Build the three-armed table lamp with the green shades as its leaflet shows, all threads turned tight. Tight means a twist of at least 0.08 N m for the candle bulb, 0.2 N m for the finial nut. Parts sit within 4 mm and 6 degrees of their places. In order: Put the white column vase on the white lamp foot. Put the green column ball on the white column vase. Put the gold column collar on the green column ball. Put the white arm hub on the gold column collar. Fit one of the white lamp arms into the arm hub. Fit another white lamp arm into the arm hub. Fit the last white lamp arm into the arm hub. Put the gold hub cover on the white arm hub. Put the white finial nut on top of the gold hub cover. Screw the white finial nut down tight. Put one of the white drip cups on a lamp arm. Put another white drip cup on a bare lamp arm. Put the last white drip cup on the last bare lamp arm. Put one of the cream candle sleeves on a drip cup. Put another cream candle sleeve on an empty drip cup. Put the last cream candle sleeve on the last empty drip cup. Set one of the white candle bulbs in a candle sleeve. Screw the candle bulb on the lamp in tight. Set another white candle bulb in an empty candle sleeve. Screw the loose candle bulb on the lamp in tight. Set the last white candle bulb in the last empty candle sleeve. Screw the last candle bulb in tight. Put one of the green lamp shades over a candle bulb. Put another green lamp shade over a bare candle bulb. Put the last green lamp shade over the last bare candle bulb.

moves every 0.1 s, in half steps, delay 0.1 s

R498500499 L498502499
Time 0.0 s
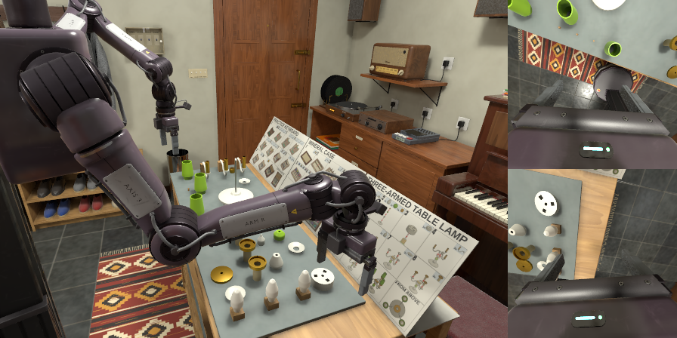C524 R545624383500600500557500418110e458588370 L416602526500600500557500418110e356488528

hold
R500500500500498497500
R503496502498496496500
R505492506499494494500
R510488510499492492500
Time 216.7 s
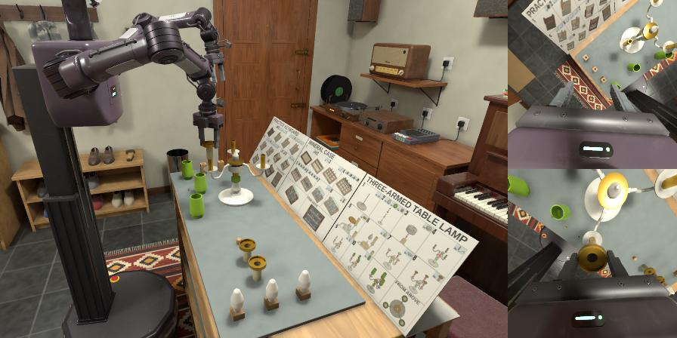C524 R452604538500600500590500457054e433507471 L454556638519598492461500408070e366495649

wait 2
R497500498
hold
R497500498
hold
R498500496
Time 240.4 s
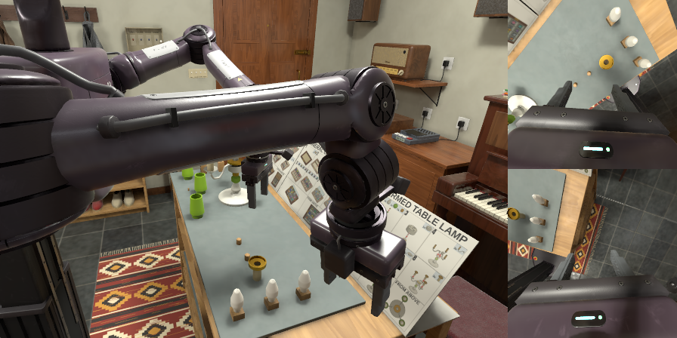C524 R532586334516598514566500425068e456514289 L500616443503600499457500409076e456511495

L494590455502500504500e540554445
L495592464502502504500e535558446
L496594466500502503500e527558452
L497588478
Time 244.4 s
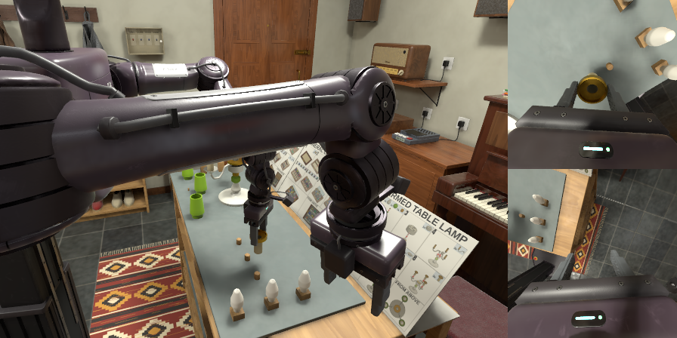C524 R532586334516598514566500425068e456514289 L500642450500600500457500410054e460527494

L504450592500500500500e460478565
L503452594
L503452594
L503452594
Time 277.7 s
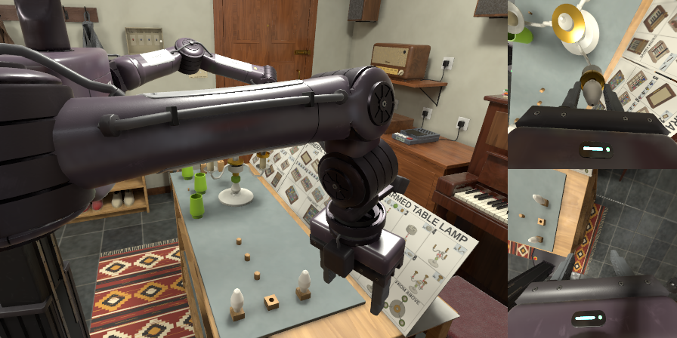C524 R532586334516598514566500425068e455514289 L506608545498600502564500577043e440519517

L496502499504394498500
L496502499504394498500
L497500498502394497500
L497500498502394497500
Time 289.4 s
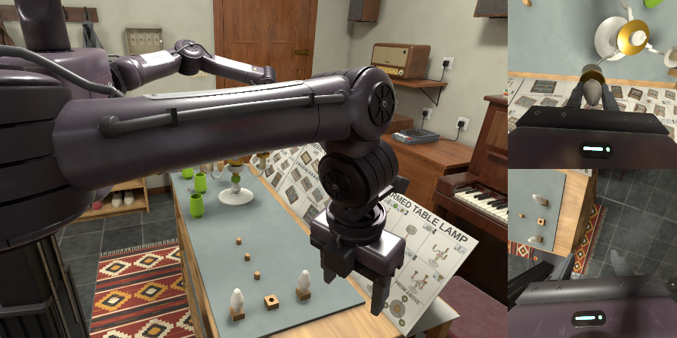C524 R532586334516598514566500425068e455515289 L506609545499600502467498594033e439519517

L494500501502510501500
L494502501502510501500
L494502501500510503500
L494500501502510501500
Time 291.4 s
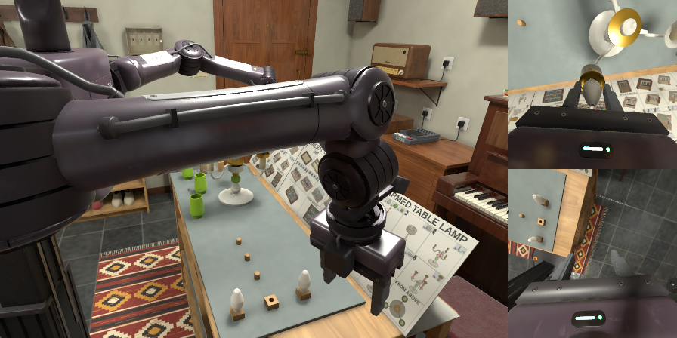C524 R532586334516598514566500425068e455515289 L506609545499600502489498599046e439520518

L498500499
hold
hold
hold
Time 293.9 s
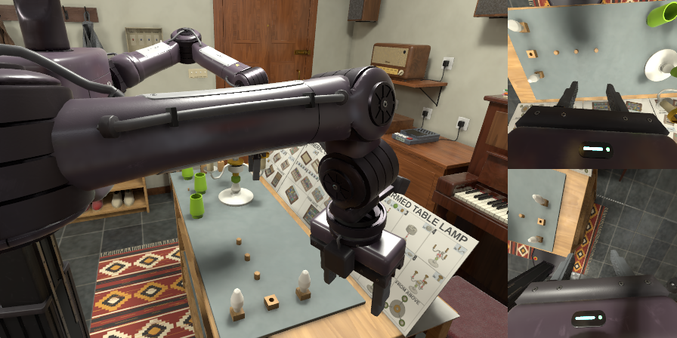C524 R532586334516598514566500425068e456515289 L495605467499600501478499598054e444511511

L482530400498494499500
L482534400500494500500
L482536402500494500500
L482538402498496499500
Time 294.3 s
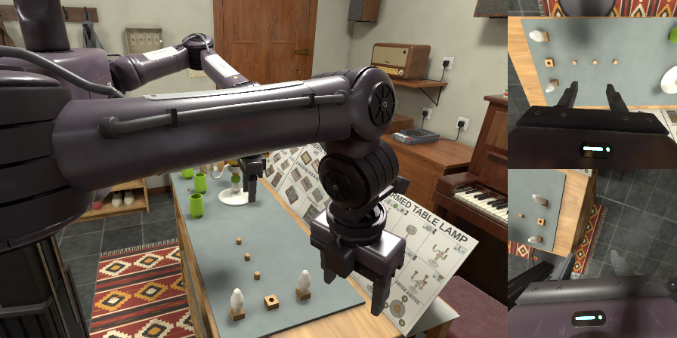C524 R532586334516598514566500425068e456515289 L492612445499600501473499596054e455516499

L484540404498496499500e543522432
L483542405498494499500e540524422
L484546406
L483548408498496499500
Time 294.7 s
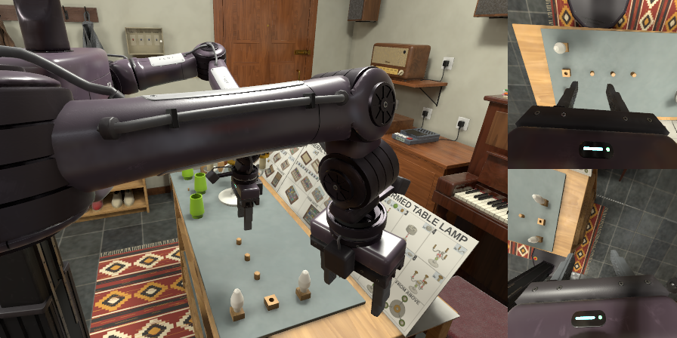C524 R532586334516598514566500425068e456515289 L489621423500600500469500595054e464522483

L485554412498496499500
L486562418498496499500
L487566432
L489566449
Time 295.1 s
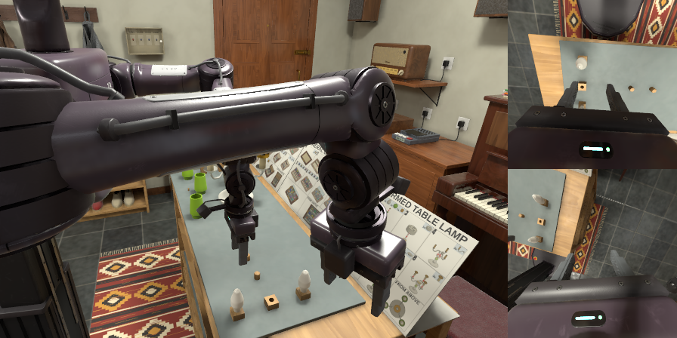C524 R532586334516598514566500425068e456515289 L486634403500600500467500594054e468533465

L492556471
L494544488
L497524498
hold
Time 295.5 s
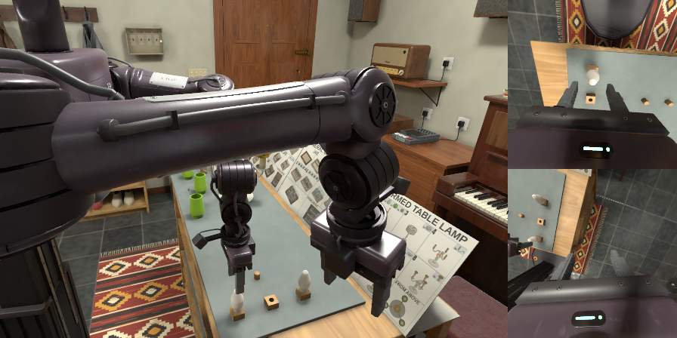C524 R532586334516598514566500425068e456515289 L485645397500600500467500594054e468540460

hold
hold
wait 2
L499500504
hold
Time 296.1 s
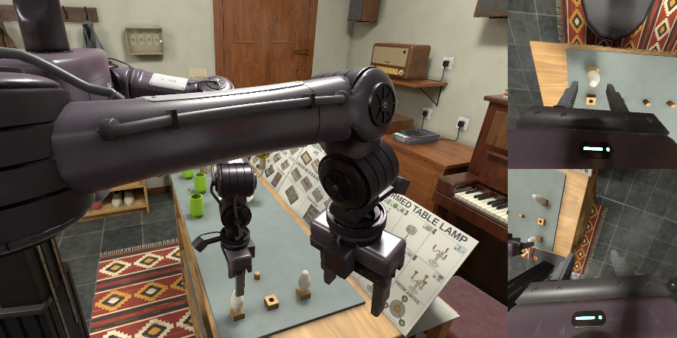C524 R532586334516598514566500425068e456515289 L485645397500600500467500594054e468539460

hold
L499502502
hold
hold
L498522503
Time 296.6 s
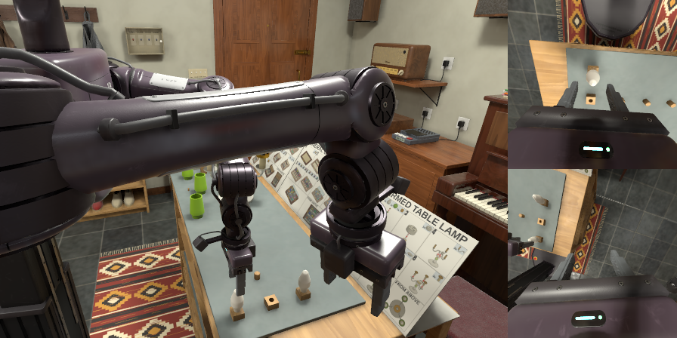C524 R532586334516598514566500425068e456515289 L485645398500600500467500594054e468539460

L499544504
L499558504503500500500
L499562502
L497554500
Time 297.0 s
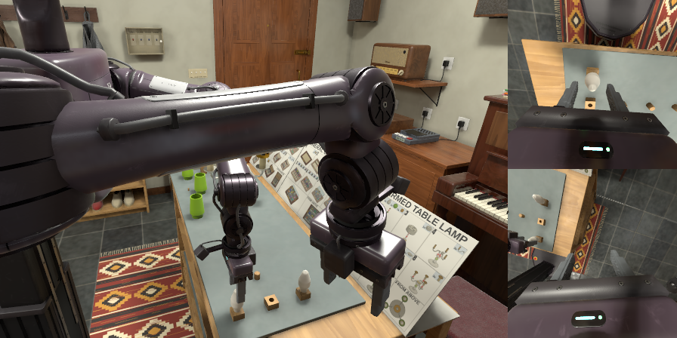C524 R532586334516598514566500425068e456515289 L486655398500600501467499594054e467547456

L498542503e491532495
L498522503e493522502
L498508503
hold
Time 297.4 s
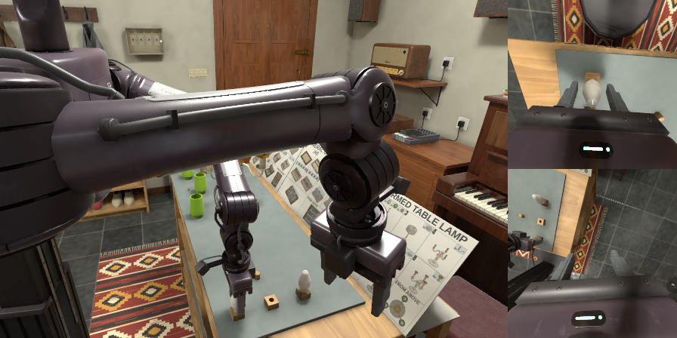C524 R532586334516598514566500425068e456514289 L486662398500600501467499594054e466552456

L497500500500500500460
L497500500498500499460
L499500502498500499460
hold
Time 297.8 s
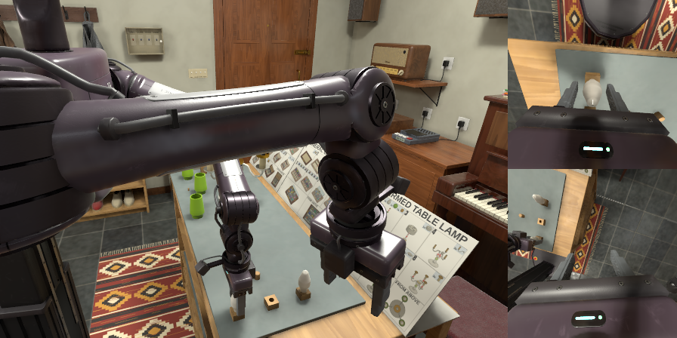C524 R532586334516598514566500425068e456514289 L486662398500600500467500594054e466551456

hold
hold
hold
hold
hold
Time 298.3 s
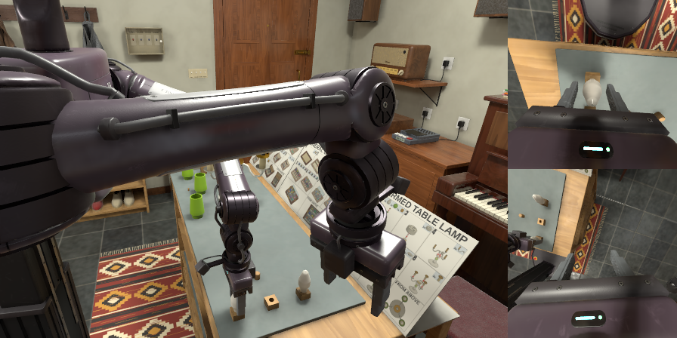C524 R532586334516598514566500425068e456514289 L486662398500600500467500594047e466551456

L497502500500500500460
hold
hold
L498498503
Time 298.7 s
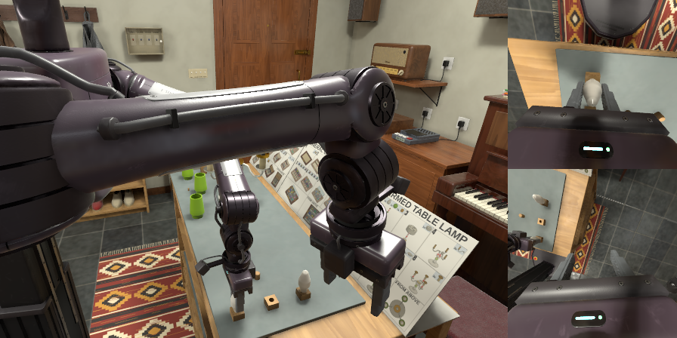C524 R532586334516598514566500425068e456514289 L486662398500600500467500594033e466552456

L498482503
L499464502
L497448500
L497438500
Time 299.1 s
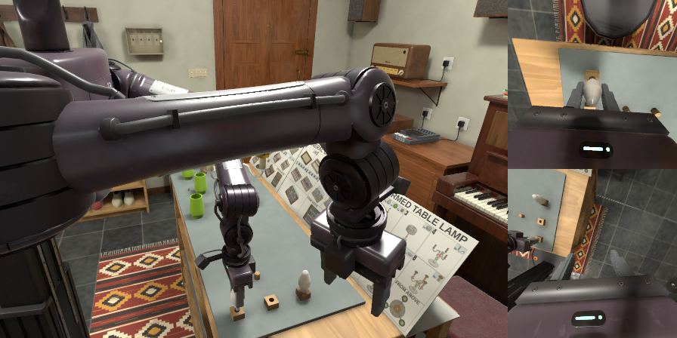C524 R532586334516598514566500425068e456514289 L486655398500600500467500594033e467547458

L497444500
L498460503
L498478503
L499494502
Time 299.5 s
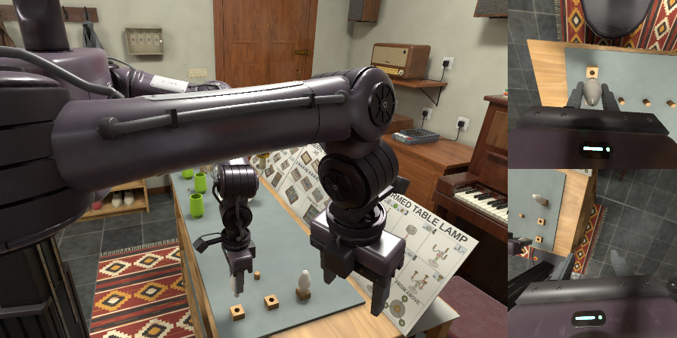C524 R532586334516598514566500425068e456514289 L486645398500600500467500594033e468542461

hold
hold
hold
B500506505
B500517513
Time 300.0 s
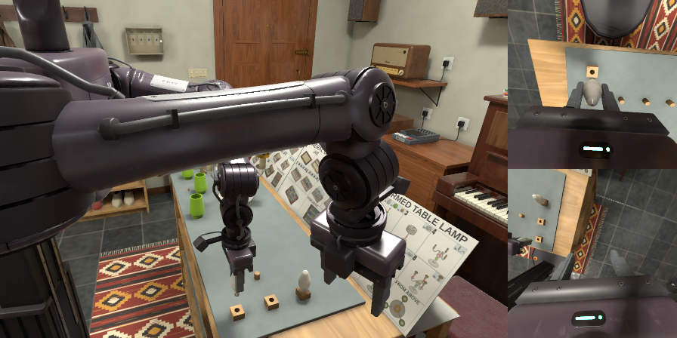C524 R532586335516598514567500426068e456514290 L486645399500600501466499594033e467542462

B499529523
B498540532
B497549539
B497556544
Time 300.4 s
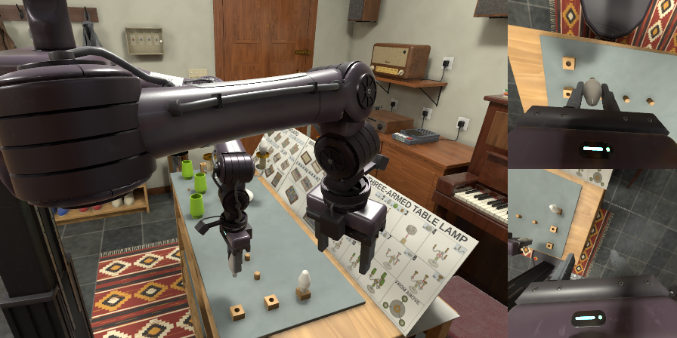C524 R534586366514598516573500432068e463514314 L482645425500600500458500591033e457542487

B497560548
B496563550
B496563550
B496561549
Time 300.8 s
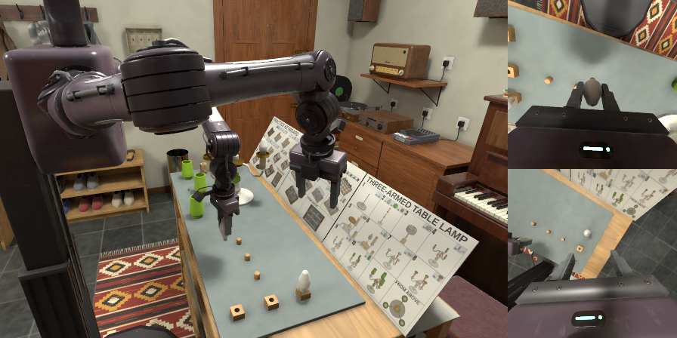C524 R530586415512598518583500444068e467514352 L470645466500600500444500583033e437542522

B496557546
B497551541
B498542534
B499532526
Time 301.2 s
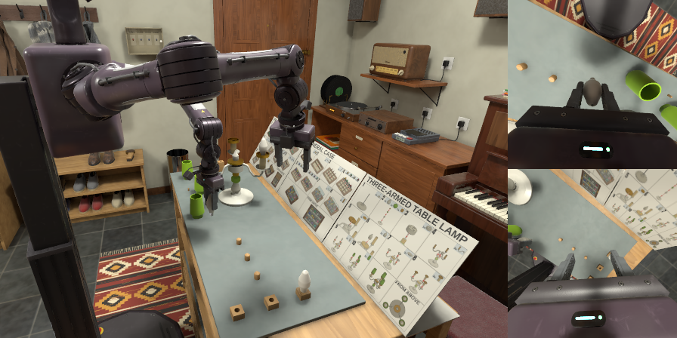C524 R521586456510598518589500455068e467515385 L455645499500600500434500575033e415542549

B499521517
B500510507
hold
hold
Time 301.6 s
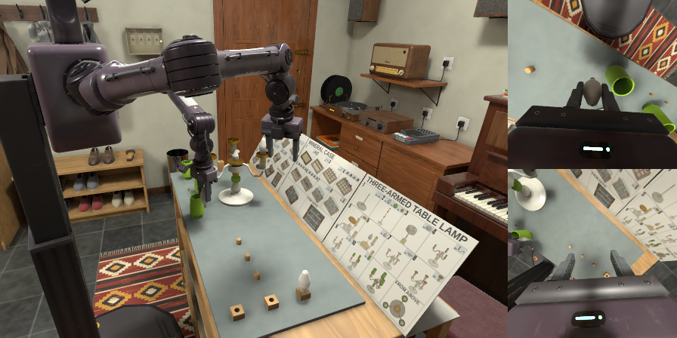C524 R518586466509598519591500458068e466515394 L450645506500600500432500573033e409542556

hold
hold
hold
hold
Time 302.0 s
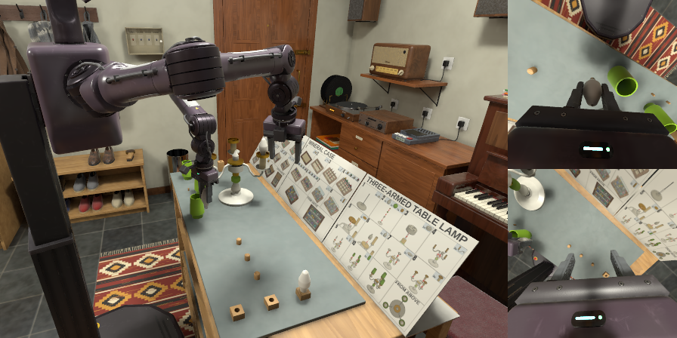C524 R519586465509598519591500458068e467514394 L451645505500600500432500573033e410542556

hold
hold
hold
L508482499
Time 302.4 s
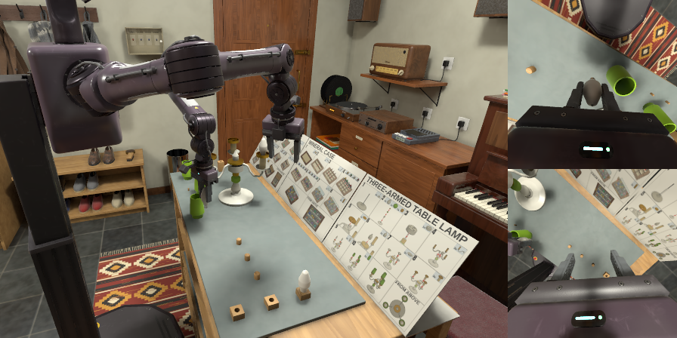C524 R519586465509598519591500458068e467514394 L451645506500600500432500573033e410542556

L522462502
L537442511
L547430521
L549424535500498500500
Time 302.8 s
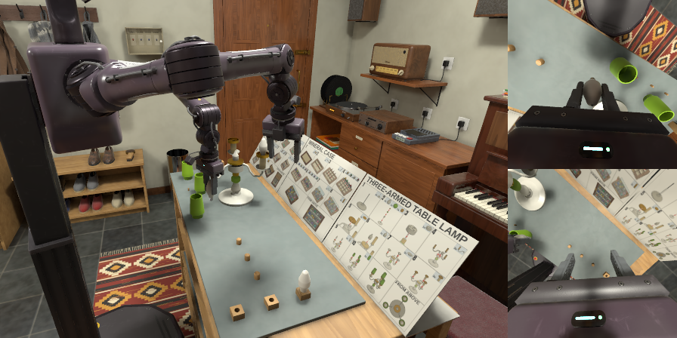C524 R519586465509598519591500458068e467514394 L459633508500600500432500573033e411535555

L547424550500496500500e501434498
L545428563500496500500e498432499
L541432570500496500500
L538438578500496500500e493456502
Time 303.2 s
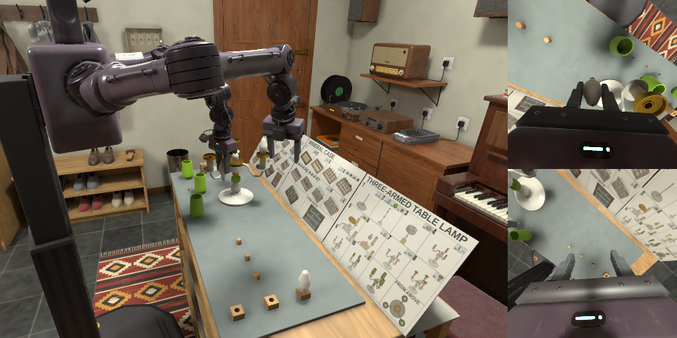C524 R519586465509598519591500458068e467514394 L470617521500600500430500571033e410523557

L534442583500496500500e493454499
L531448587e494462498
L528452591501496498500
L524456592
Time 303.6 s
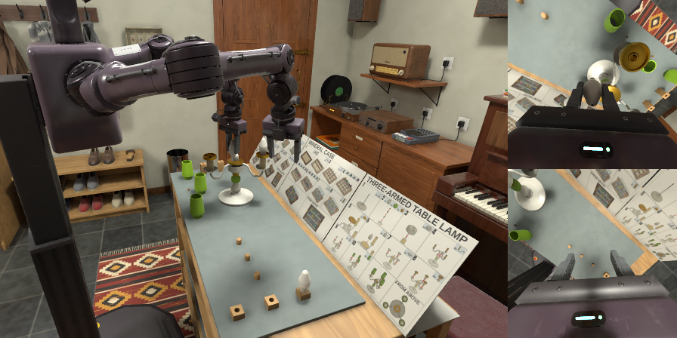C524 R519586465509598519591500458068e467514393 L478605540500600500428500569033e408515558

L519458596500496500500
L514464599500496500500
L508470603
L500476604503496500500
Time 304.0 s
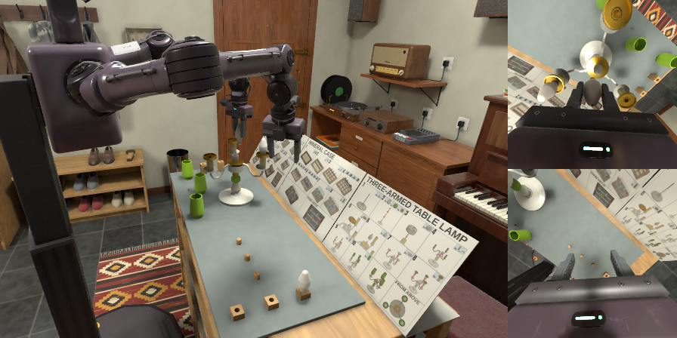C524 R519586465509598519591500458068e467514393 L482596562500600500426500568033e407513558

L491484602
L477498598500496500500
L464512589500496500500
L454526563
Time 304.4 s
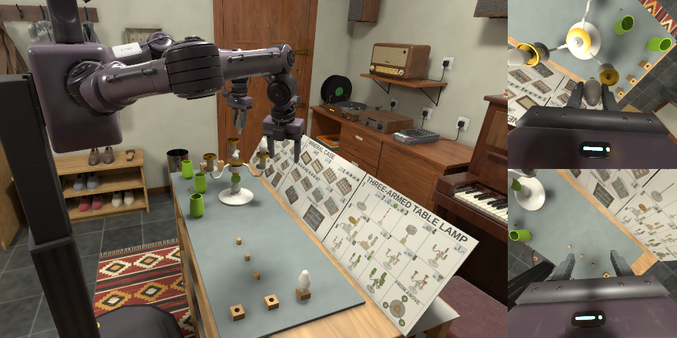C524 R519586465509598519591500458068e466514393 L479595583500600500424500565033e406515562

L456532534
L470528512
L486526502
L495516496
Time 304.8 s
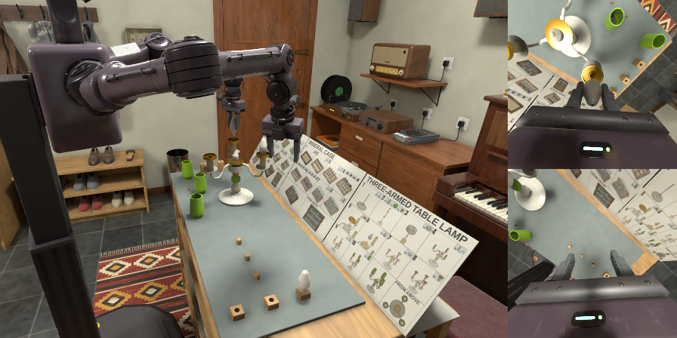C524 R518586465509598519591500458068e466514393 L473601588500600500424500565033e401516569

L497506498
hold
hold
hold
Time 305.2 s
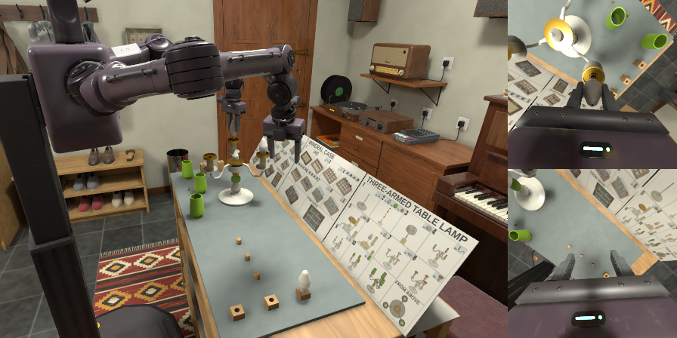C524 R519586465509598519591500458068e466514393 L474602588500600501424499565033e401516569

hold
L493500499
L491500498
hold
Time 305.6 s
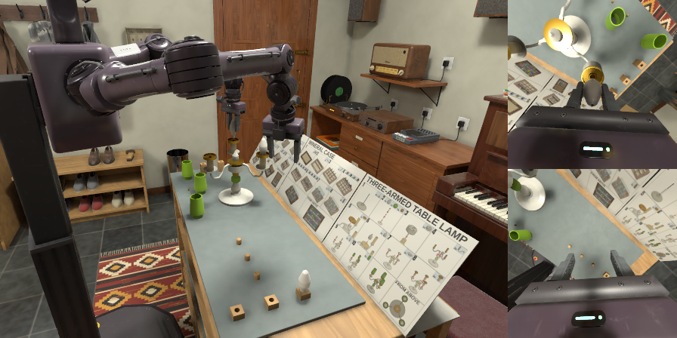C524 R519586465509598519591500458068e466514393 L473602588500600501424499565033e401516569

hold
L493502499
L493504499497500500500
L493506499
L493508499
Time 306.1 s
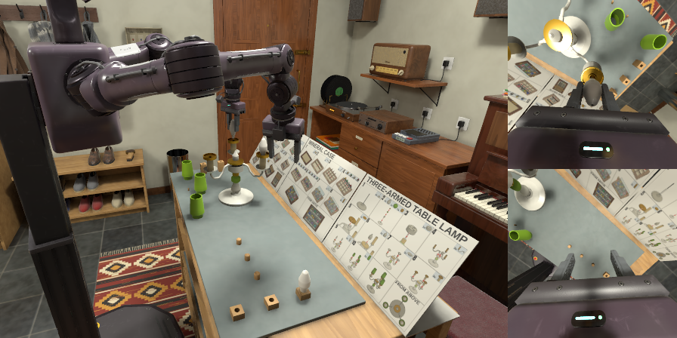C524 R519586465509598519591500458068e466514393 L473602588500600499424500565033e401516569

L494510501499500502500
L494510501
L494510498
L493510499
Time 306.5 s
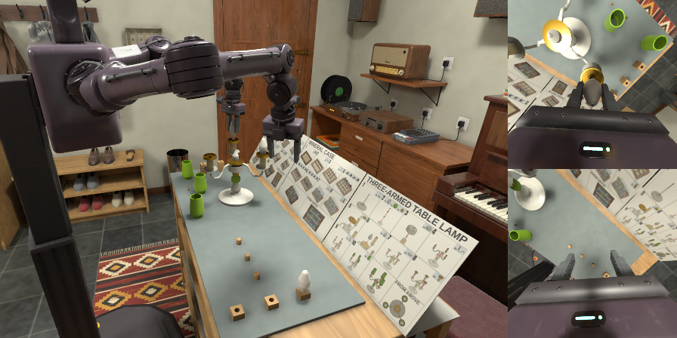C524 R519586465509598519591500458068e466514393 L473604588499600499424500565033e402518569

L493510499
L493510499
L494510501
L494510501
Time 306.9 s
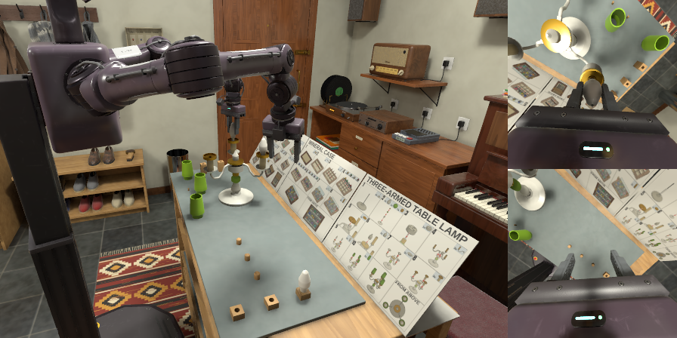C524 R519586465509598519591500458068e466514393 L473606588499600499424500565033e402519569

L494512498
L494510498
hold
hold
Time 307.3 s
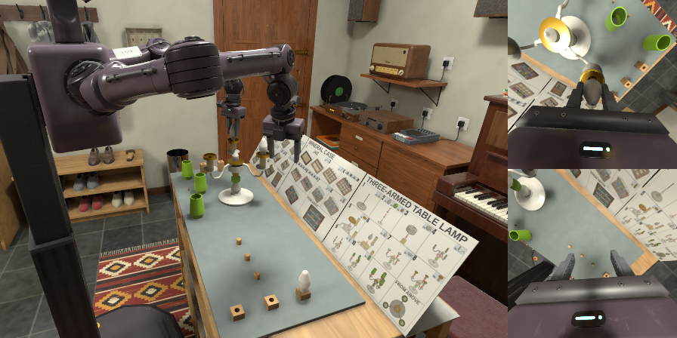C524 R519586465509598519591500458068e466514393 L473607588499600499424500565033e402519569

hold
L493506499
L493506499500506500500
R496500502 L493506499498540499500
L493506499498576499500
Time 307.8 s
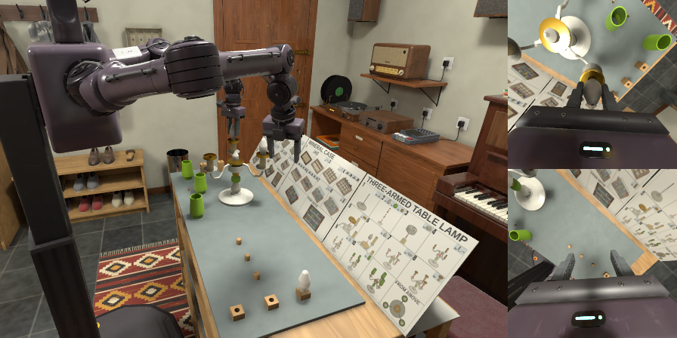C524 R519586465509598519591500458068e467514393 L473607588499600499428500569033e402519569

L493506499498592499500e506502492
L494506498498596499500e506506492
L494506498498596499500e506504492
L494506498498596499500e505504494
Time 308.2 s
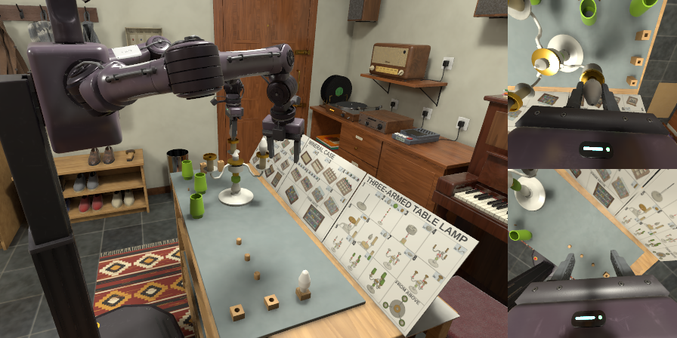C524 R519586465509598519591500458068e467515393 L473607588499600499489501599033e402518568

L494506498497596498500e504510498
L494506498497596498500
L493506499498596499500e507504491
L493504499498596499500e509508489
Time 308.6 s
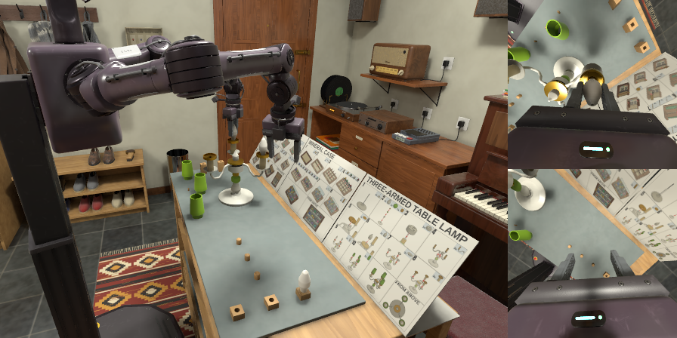C524 R519586465509598519591500458068e467514394 L473607588499600499558501582033e402517569

L493506499497594500500e507506491
L493504499497588500510
L493504499498556499500
hold
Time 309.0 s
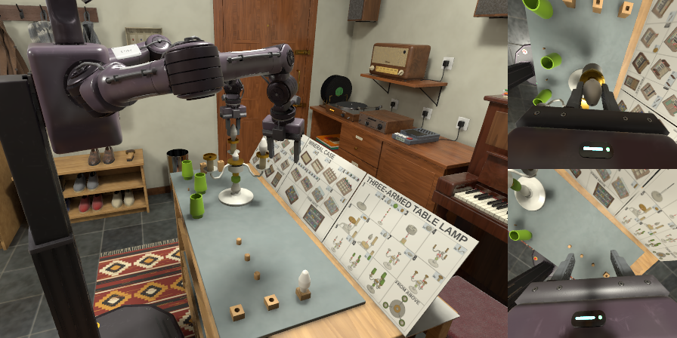C524 R519586465509598519591500458068e467515393 L473607588499600499596501530033e401516569

L493504499499504502500
hold
hold
L496502499500492500500
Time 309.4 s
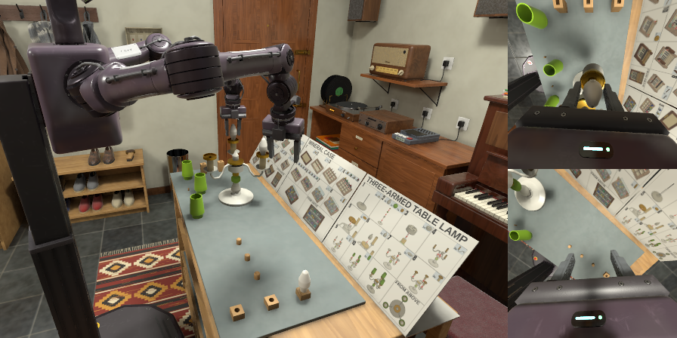C524 R519586465509598519591500458068e467515393 L473608588499600499597501526043e402516568

L496500499500454500500
L494500498500416500500
L493502499500398500500
L494504501502394501500
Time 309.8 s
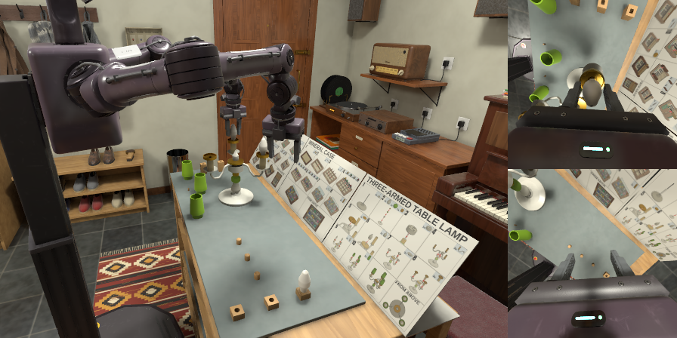C524 R519586465509598519591500458068e466515393 L473607588499600499577502564043e402519569

L494502501502394501500
L494502498502396501500
L493502499502394501500e509512492
L493500499500394500500e506498489
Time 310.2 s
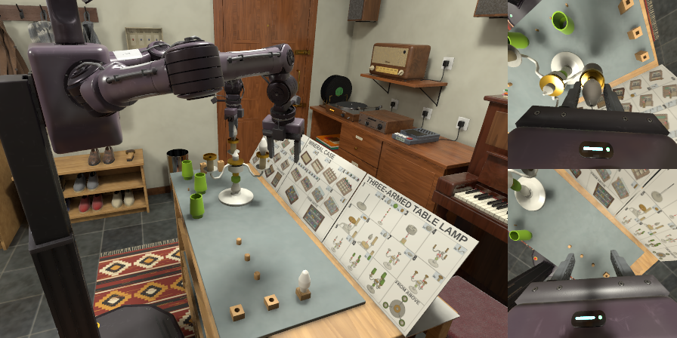C524 R519586465509598519591500458068e466515393 L473608588499600499506501600043e402523569

L493500499500396500500
L493500499502396501500e509506489
L493502499502394501500e509502489
L494502498502394501500e509502489
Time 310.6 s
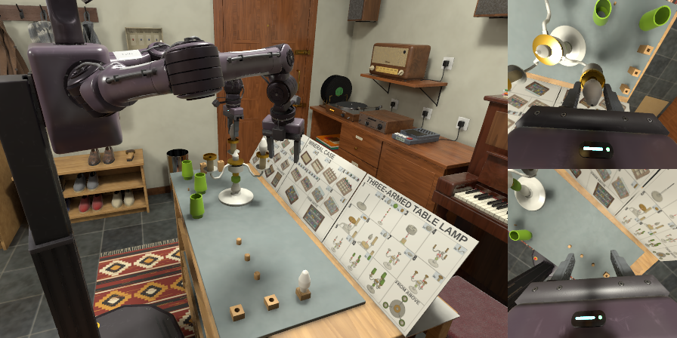C524 R519586465509598519591500458068e466514393 L473607588499600499432500573043e402523569

L494502498500394500500e507502488
L494502498500394500500
L493500499502394501500e509504489
L492504501500394503500e510500490
